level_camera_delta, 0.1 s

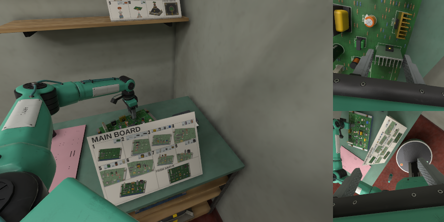R 118 -55 308, -13 98 15, 86 19 -48, 110. L -213 595 676, 0 100 0, -59 0 81, 57. Base. Camera 1444, 0 65 76, 100 0 0

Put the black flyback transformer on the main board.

R500500500 L495482497500500500500 B500500500
